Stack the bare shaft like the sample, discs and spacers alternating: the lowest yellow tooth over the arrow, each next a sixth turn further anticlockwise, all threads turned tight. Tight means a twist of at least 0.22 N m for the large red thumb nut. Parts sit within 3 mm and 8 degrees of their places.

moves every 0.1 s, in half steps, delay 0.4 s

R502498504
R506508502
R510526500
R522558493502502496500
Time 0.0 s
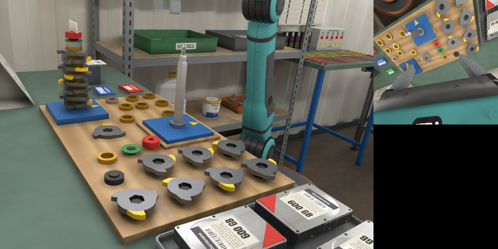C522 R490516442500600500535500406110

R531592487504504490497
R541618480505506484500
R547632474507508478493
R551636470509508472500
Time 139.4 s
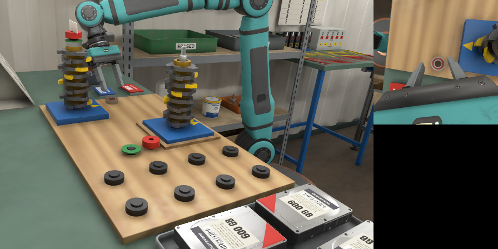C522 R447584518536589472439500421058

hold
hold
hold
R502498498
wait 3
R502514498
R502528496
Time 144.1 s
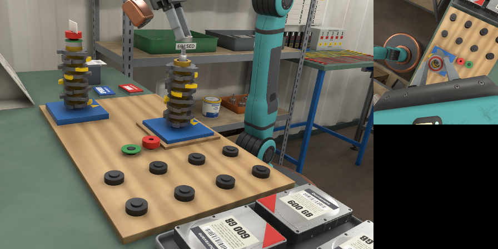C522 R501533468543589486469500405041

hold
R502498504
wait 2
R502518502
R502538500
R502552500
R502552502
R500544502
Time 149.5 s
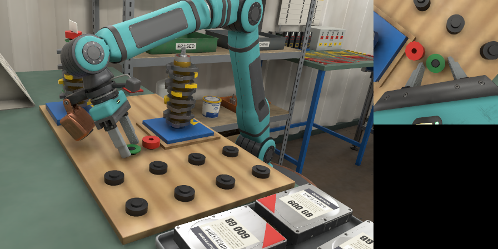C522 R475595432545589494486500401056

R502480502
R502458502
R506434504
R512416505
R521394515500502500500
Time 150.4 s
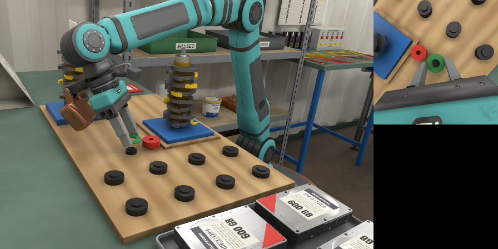C522 R475587432545589494486500401045

R538366576500514500500
R544372584500514500500
R550380590500512500500
R561394597500510498500
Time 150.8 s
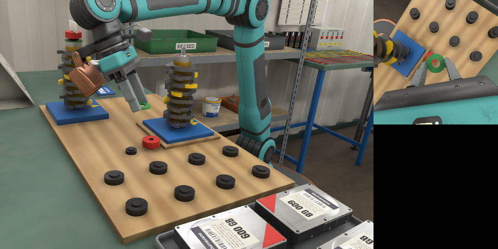C522 R480566437544589492482500402045

R571412599500510498500
R570444589
R563472573500506500500
R544494550
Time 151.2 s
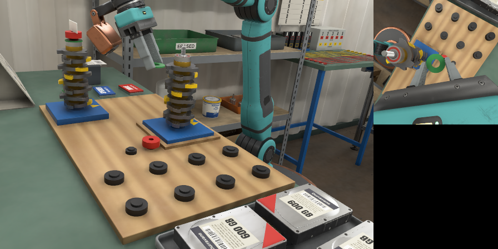C522 R486545449543589488474500403045

R528502533
R515504519
R509502512
hold
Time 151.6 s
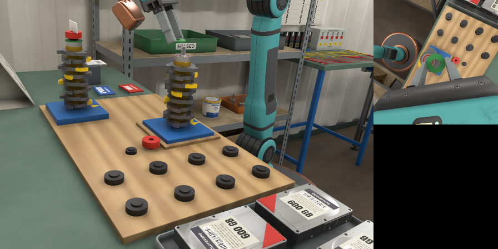C522 R497534464543589486470500405045

hold
hold
hold
R502512502
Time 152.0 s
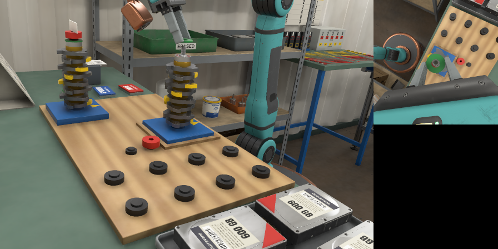C522 R500535468543589486469500405045

R502526502
R502540502
R500540500
R500534502
R500524502
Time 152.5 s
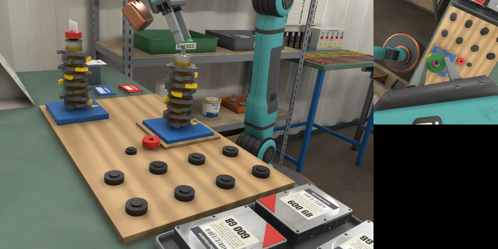C522 R501535468543589486469500405045

hold
R502506502
R502500502
hold
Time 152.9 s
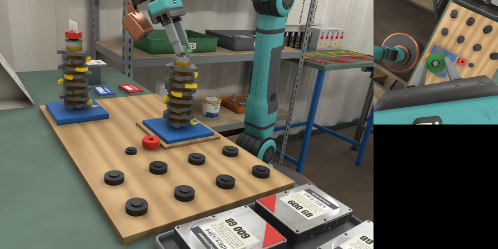C522 R501542468543589486469500405045

hold
R502496502500500500515
R502490502
R502476502
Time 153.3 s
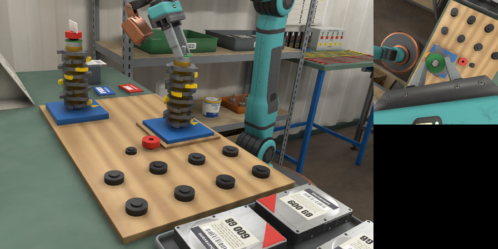C522 R501544468543589486469500405045

R498460502
R482446501500498500500
R462446496500496502500
R433470477500494502500
R412504456500492502500
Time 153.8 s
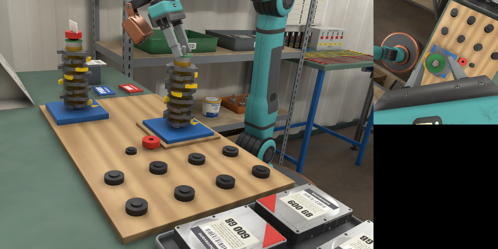C522 R501543468543589486469500405060

R409546432500490502500
R422576417500486502500
R446598412500486500500
R466610411500486500500
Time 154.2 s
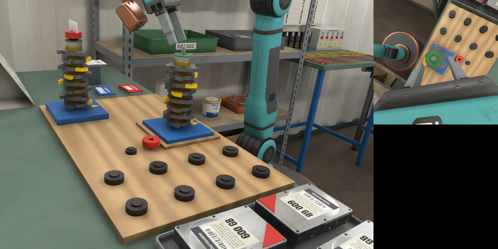C522 R496535467543590487471500404060

R484620417500486500500
R499626426500486498500
R515632443498488498500
R524632463498492498500
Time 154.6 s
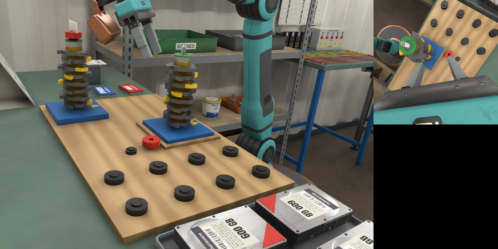C522 R482545454543590490477500403060

R527614487498494500500
R526590503
R519560513
R513536513
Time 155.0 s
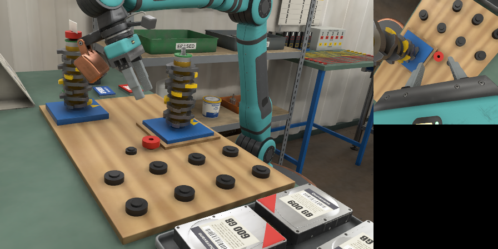C522 R480566441545589494485501401060

R507516512
R504506508
hold
R502500504
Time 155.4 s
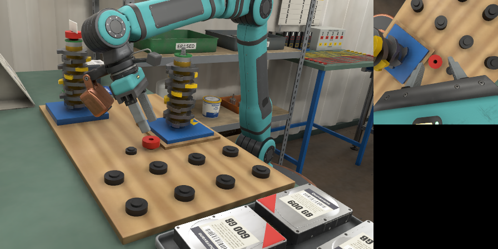C522 R484583440545589495488500401060

hold
hold
hold
hold
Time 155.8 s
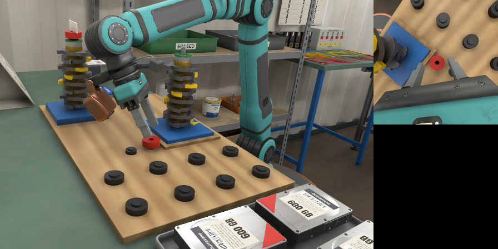C522 R485585441545589494488500401060

R500510500
R500522498
R500534498
R500534500
R500526502
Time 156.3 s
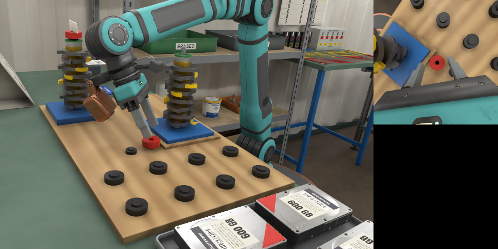C522 R485586441545589494488500401060

R500518504
hold
R502504502500500500471
hold
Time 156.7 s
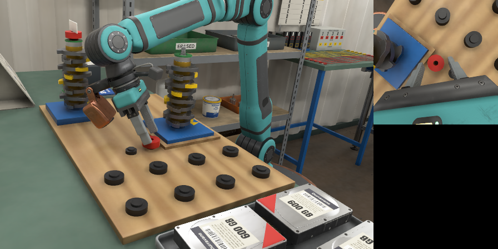C522 R485590440545589495488500401060

hold
R500498502
R500494502
R500476502
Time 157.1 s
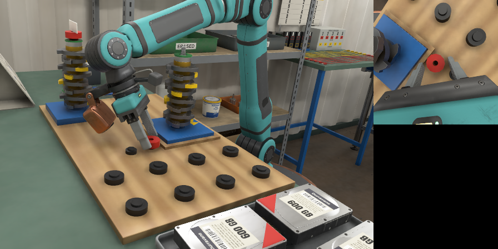C522 R485593441545589495488500401059

R500452502500496500500
R502418504500476504500
R502394506500450506500
R502384508498422510500
R504386510498402510500
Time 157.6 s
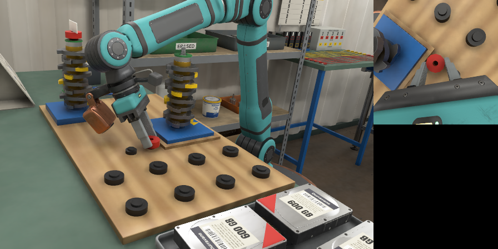C522 R485592440545589495488500401043

R507394514496392510500
R509402516496388508500
R511408520494386508500
R511414520494386506500
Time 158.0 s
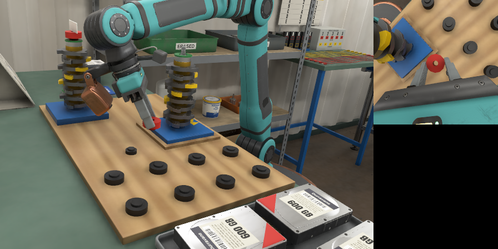C522 R485578441542591504510500400043

R513416521496386504500
R513420523498386502500
R515422525500386500500
R517422529502386500500
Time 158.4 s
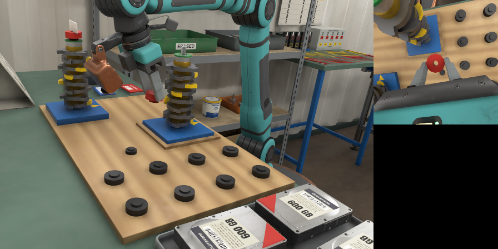C522 R486562443528593524566500425043

R520422533504386500500
R522424537506386502500
R526426543508386504500
R528430551510388506500
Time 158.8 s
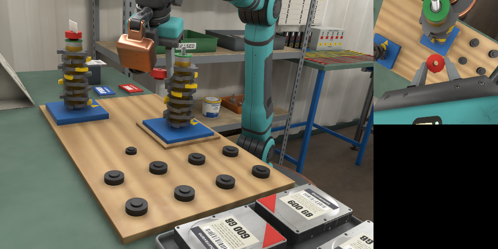C522 R488549446507594533598500480043

R537440562510390508500
R541452572508396510500
R541476572506412510500
R535496564504432508500
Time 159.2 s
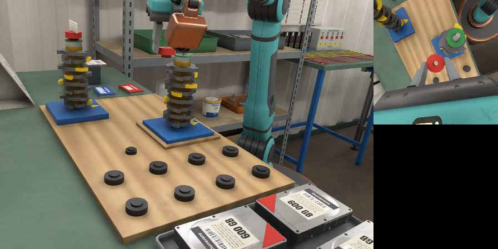C522 R491537451484593533590500543043

R524508545502454504500
R515510529500472502500
R511506516
R506502510500494500500
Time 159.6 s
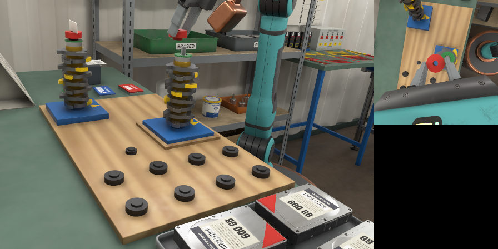C522 R497529462463590522551500586043

R504500506
R502498504500498500500
hold
hold
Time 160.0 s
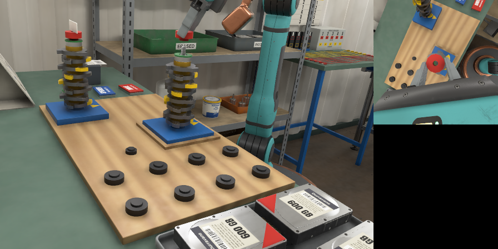C522 R500531467457589514532500595043

hold
R502500502
R500504502
R500508502
